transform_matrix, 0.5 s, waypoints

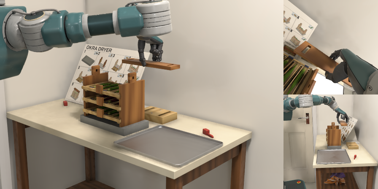R 538 -294 1046, 1 0 -100, 96 -28 1, 50, tips 15 24 123, 23 90 126, 6 89 125, -10 43 56, -22 42 51. Base. Camera -942 -1022 1342, 86 44 -25, 46 -89 0
matrix: 0.283 0.959 0.013 0.538 0.959 -0.283 0.005 -0.294 0.008 0.011 -1.000 1.046; gripper: 0.050; thumb: 0.015 0.024 0.123; index: 0.023 0.090 0.126; middle: 0.006 0.089 0.125; ring: -0.010 0.043 0.056; little: -0.022 0.042 0.051
base: 0.000 0.000 0.000

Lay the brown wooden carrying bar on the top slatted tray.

matrix: 0.269 0.963 0.004 0.503 0.963 -0.269 0.028 -0.177 0.028 -0.003 -1.000 1.066; gripper: 0.035; thumb: 0.015 0.032 0.122; index: 0.023 0.087 0.126; middle: 0.006 0.082 0.124; ring: -0.011 0.043 0.056
